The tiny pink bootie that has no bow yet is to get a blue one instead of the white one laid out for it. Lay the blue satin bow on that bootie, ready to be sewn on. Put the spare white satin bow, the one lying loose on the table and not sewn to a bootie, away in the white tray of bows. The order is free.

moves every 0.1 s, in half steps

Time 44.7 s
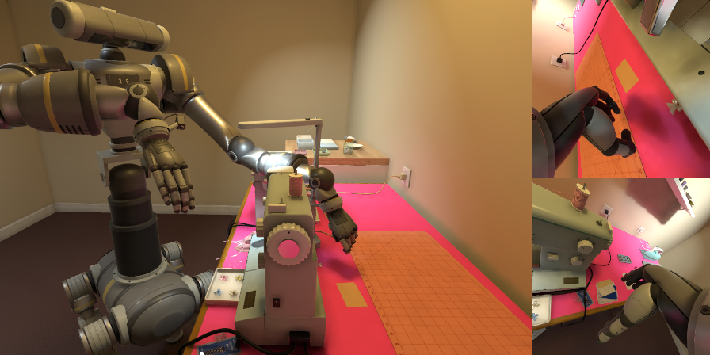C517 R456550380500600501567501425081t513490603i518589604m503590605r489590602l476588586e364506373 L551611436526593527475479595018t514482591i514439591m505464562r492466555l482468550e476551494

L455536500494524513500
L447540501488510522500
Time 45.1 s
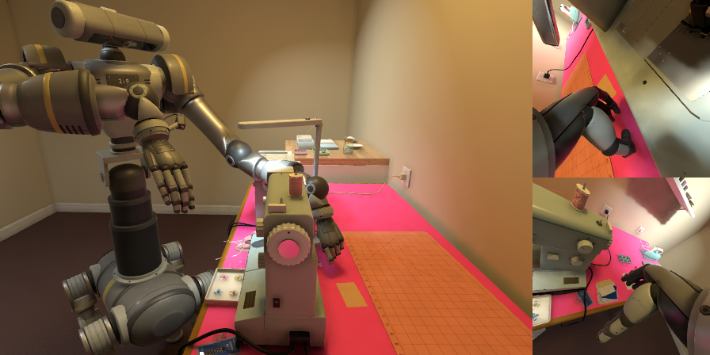C517 R456550380500600501567501425081t513490603i518589604m503590605r489590602l476588586e364506373 L541618436517597519487483598018t514482591i514439591m505464562r492466555l482468550e473555497

L470528501488492522500
L482528503493494516500
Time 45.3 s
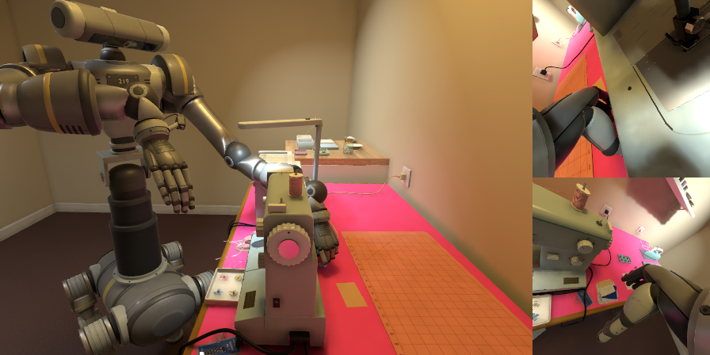C517 R456550380500600501567501425081t513490603i518589604m503590605r489590602l476588586e364506373 L537621436507599513486488598018t514482591i514439591m505464562r492466555l482468550e472556497

L492522501
L496522501
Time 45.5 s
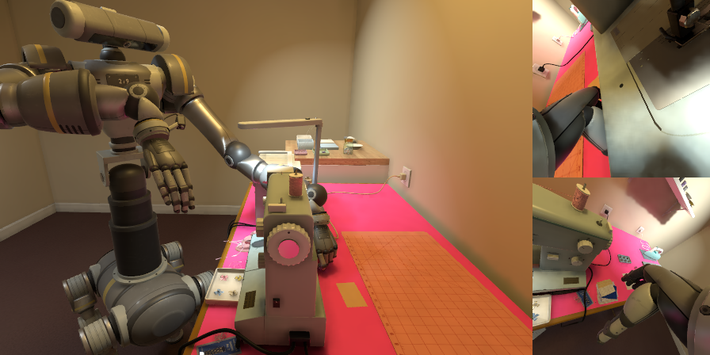C517 R456550380500600501567501425081t513490603i518589604m503590605r489590602l476588586e364506373 L535625436502599511484490598018t514482591i514439591m505464562r492466555l482468550e472556496

L498514500
L498508500500500500500
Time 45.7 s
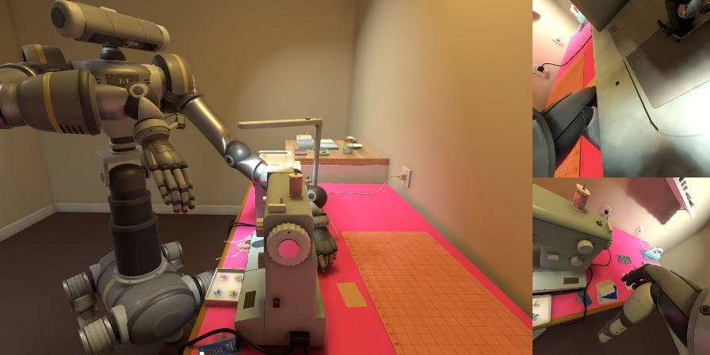C517 R456550380500600501567501425081t513490603i518589604m503590605r489590602l476588586e364506373 L535625435502599510484490598018t514482591i514440590m505464562r492466555l482468550e473555496

hold
Li499498502
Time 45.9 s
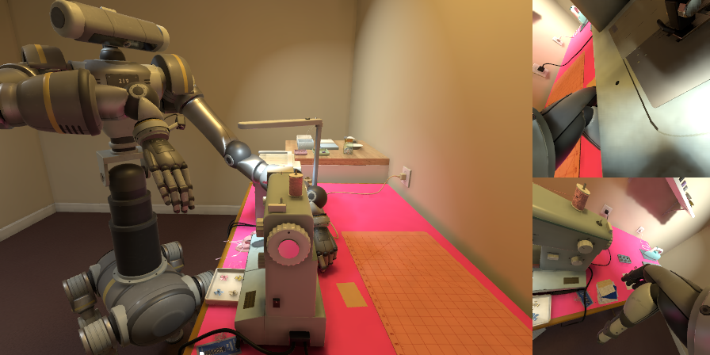C517 R456550380500600501567501425081t513490603i518589604m503590605r489590602l476588586e364506373 L535625435502599510484490598017t514482591i514441590m505464562r492466555l482468550e473555496

Lt500498500i500500502
Lt500495500i500503502
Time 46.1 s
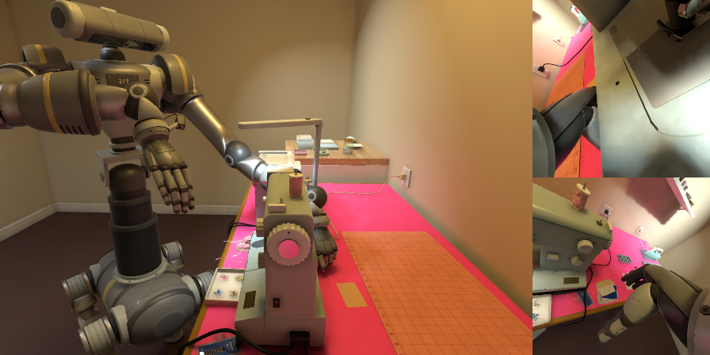C517 R456550380500600501567501425081t513490603i518589604m503590605r489590602l476588586e364506373 L535625435502599510484491598017t514482591i514441591m505464562r492466555l482468550e473555496

Li500504501
Lt501496500
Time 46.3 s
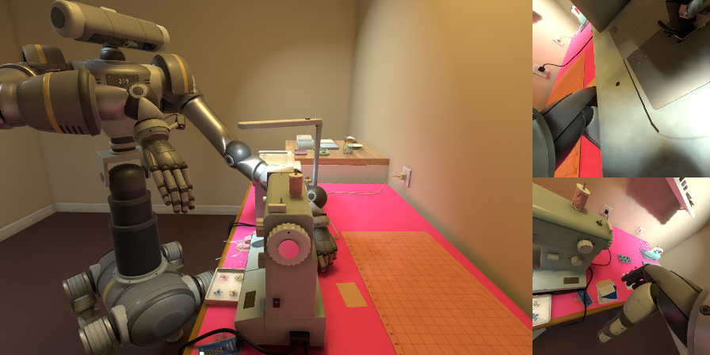C517 R456550380500600501567501425081t513490603i518589604m503590605r489590602l476588586e364506373 L535625435502600510484491598013t514479591i514443591m505464562r492466555l482468550e473555496

Lt501497500i501504501
Li501504501
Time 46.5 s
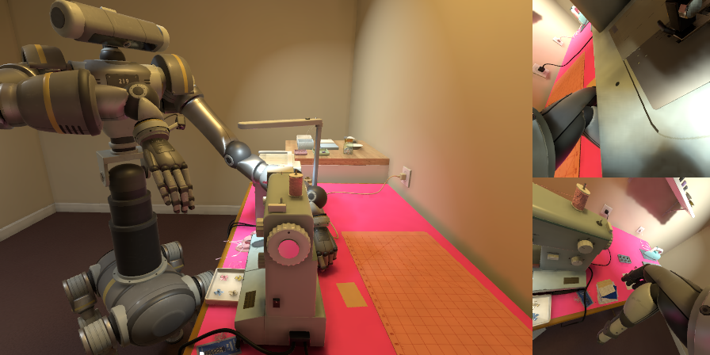C517 R456550380500600501567501425081t513490603i518589604m503590605r489590602l476588586e364506373 L535625435502600510484491598009t514477591i515445591m505464562r492466555l482468550e473555496

Lt500498500i500504501
Lt500498500i500504501
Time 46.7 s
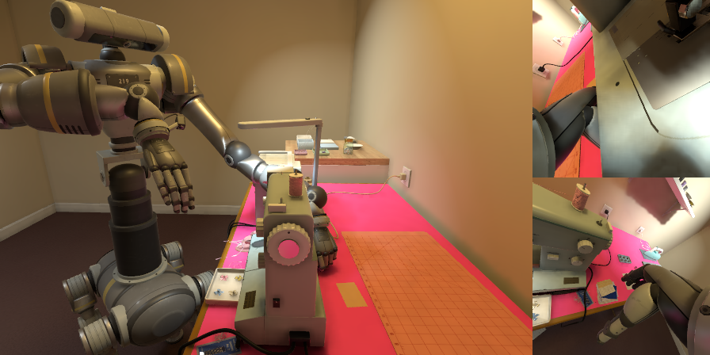C517 R456550380500600501567501425081t513490603i518589604m503590605r489590602l476588586e364506373 L535625435502600510484491598007t514476591i515448591m505464562r492466555l482468550e473555495

Lt500497500i500504501
Lt500500499i500501500
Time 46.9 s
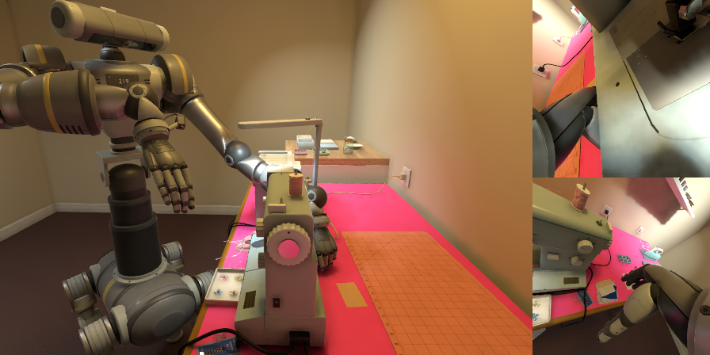C517 R456550380500600501567501425081t513490603i518589604m503590605r489590602l476588586e364506373 L535625435502600510484491598006t514475591i515449591m505464562r492466555l482468550e473555495

Lt500499498i500501499m500500498r500500498l500499499
Lt501497498i501502499m500500497l500500498
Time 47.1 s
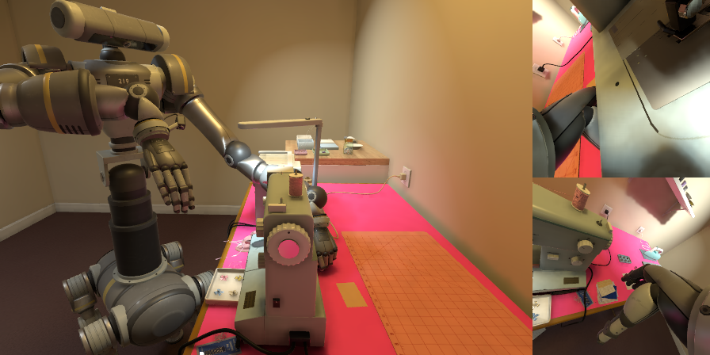C517 R456550380500600501567501425081t513490603i518589604m503590605r489590602l476588586e364506373 L535626435502599510484490598007t514476590i515449590m505464561r492466555l482467549e473555495

Li500502500r500500497
L499506504m500500497l500500498
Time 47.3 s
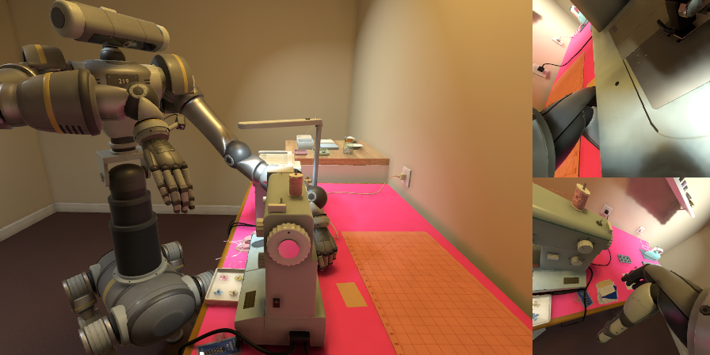C517 R456550380500600501567501425081t513490603i518589604m503590605r489590602l476588586e364506373 L535626435502599510484490598006t514475590i515449590m505464559r492466554l482467548e473555495

hold
Lr500500498
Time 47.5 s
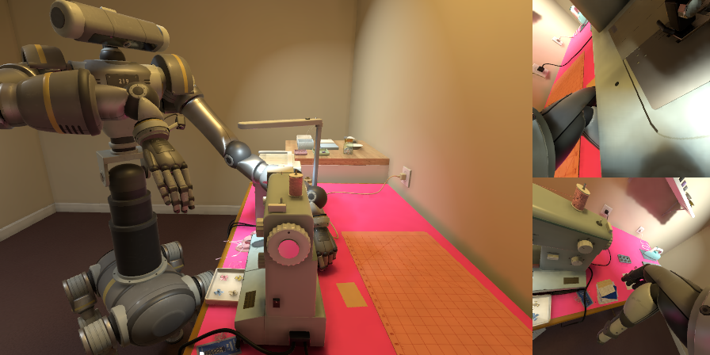C517 R456550380500600501567501425081t513490603i518589604m503590605r489590602l476588586e364506373 L535626435502599510484490598006t514475590i515449590m505464558r492466552l482467547e473555495

L499498504
L501490504r500499498l500499499
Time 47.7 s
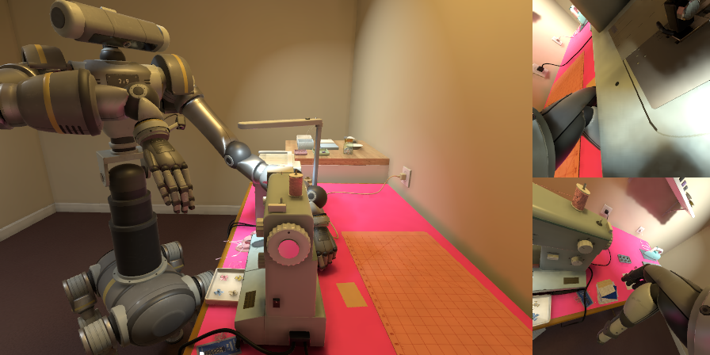C517 R456550380500600501567501425081t513490603i518589604m503590605r489590602l476588586e364506373 L535625436501599510484490598006t514475590i515449591m505464558r492466551l482467547e473555496

L500484502
L502480500503500495500
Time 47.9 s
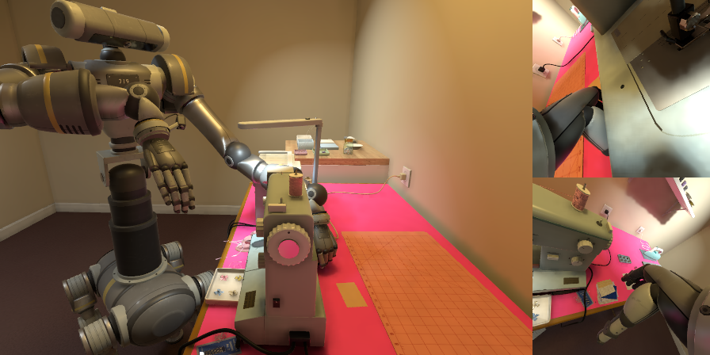C517 R456550380500600501567501425081t513490603i518589604m503590605r489590602l476588586e364506373 L535623436502599511484490598006t514475590i515449591m505464558r492465550l482466546e472556497

L506480501508504490500
L512480500514510487500
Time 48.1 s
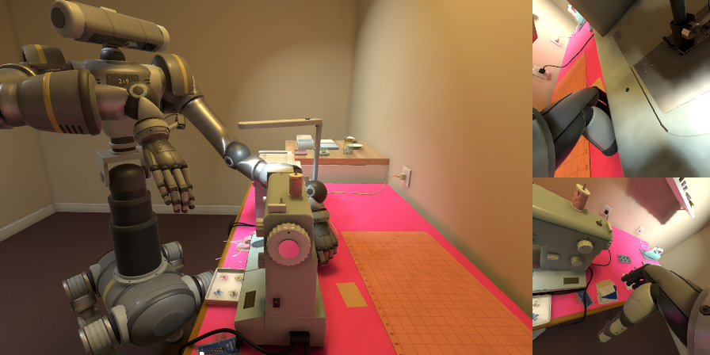C517 R456550380500600501567501425081t513490603i518589604m503590605r489590602l476588586e364506373 L536621436506599515486486598006t514475590i515449591m505464558r492465550l482466546e472556497

L517478503519514482500i500503499
L519474505519516480500
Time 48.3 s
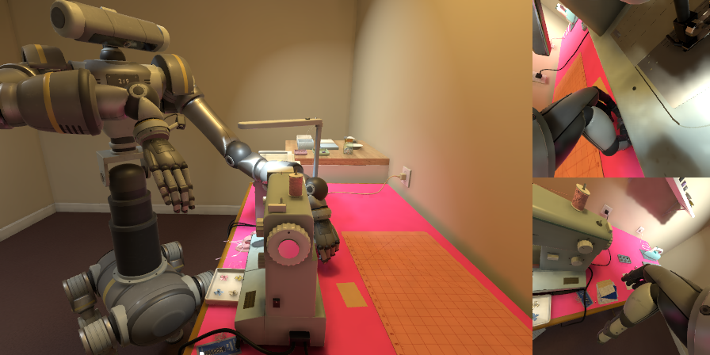C517 R456550380500600501567501425081t513490603i518589604m503590605r489590602l476588586e364506373 L538618436514597521490480597006t515475590i515449591m505464557r492465550l482466546e473555497

L515476505517514483500
L511480504516510485500
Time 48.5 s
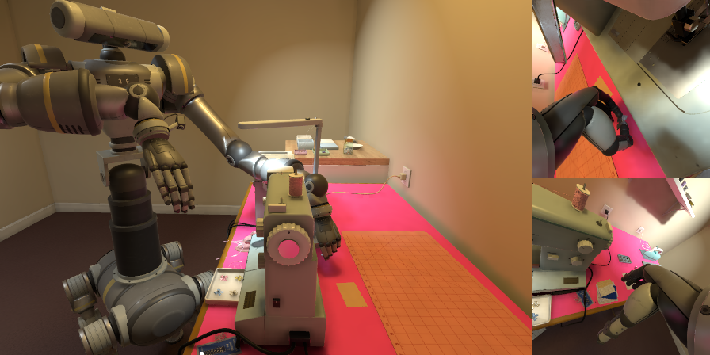C517 R456550380500600501567501425081t513490603i518589604m503590605r489590602l476588586e364506373 L540616437521594526494474596006t515475590i515449591m505464557r492465550l482466546e474555497

L507488503508506490500
hold
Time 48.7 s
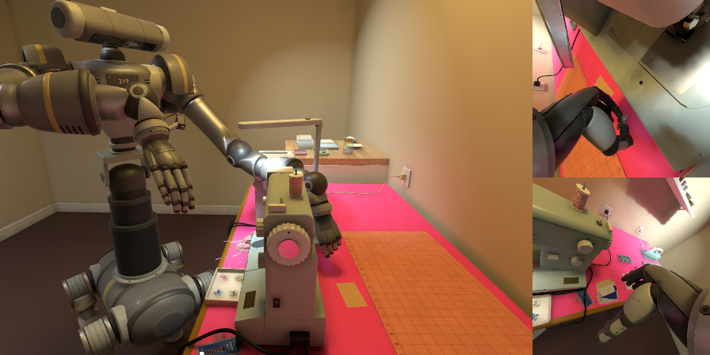C517 R456550380500600501567501425081t513490603i518589604m503590605r489590602l476588586e364506373 L541615438524593528495472596006t515475590i515449591m505464557r492465550l482466546e474555498

hold
hold
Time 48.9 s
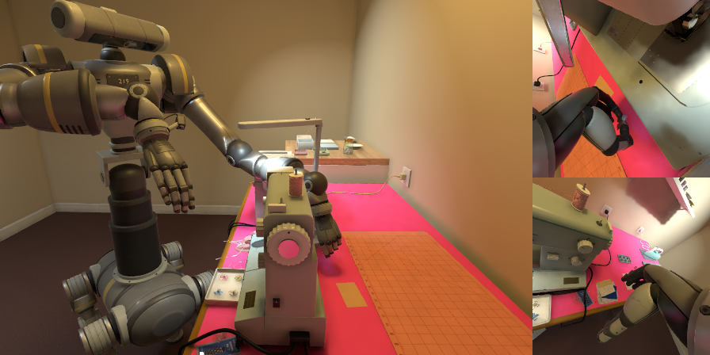C517 R456550380500600501567501425081t513490603i518589604m503590605r489590602l476588586e364506373 L541615438524593528495472596006t515475590i515449591m505464557r492465550l482466546e474555498

R500492500 L500494498e500492500
R498474500498500498500e495476507 L500476498e502470500
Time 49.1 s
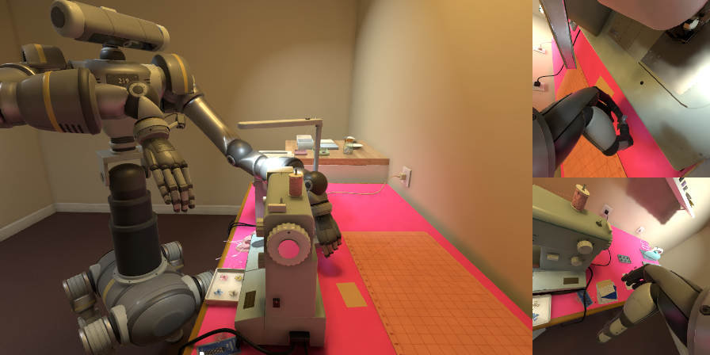C517 R456549380500600501567500425081t513490603i518589604m503590605r489590602l476588586e364505373 L541614437524593528495472596006t515475590i515449591m505464557r492465550l482466546e474554498

R498456502e494456513 L502456500500500498500e500446498
R498450502e495448517 L500446500e499434494
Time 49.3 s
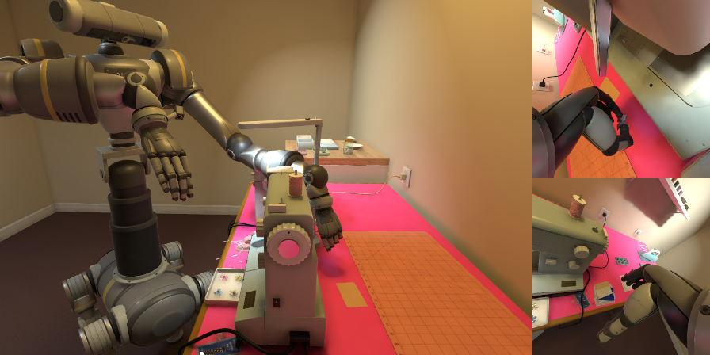C517 R455543380501600499567499425081t513490603i518589604m503590605r489590602l476588586e363501375 L541608437525593528494473596006t515475590i515449591m505464557r492465550l482466546e474549498

R500454500e497448517 L498454500e497434492
R502466498e497454515 L498466500500500502500e498436488
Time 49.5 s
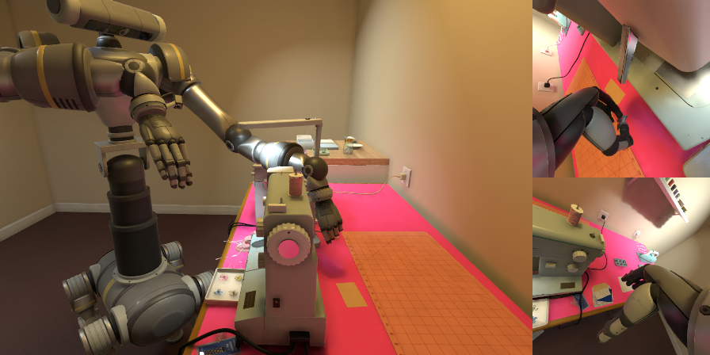C517 R456538380501600500567499426081t513490603i518589604m503590605r489590602l476588586e362495377 L541603437525593528494473596006t515475590i515449591m505464557r492465550l482466546e474542497

R502480498502500502500e498464513 L498480502e497442484
R500496500 L498494502
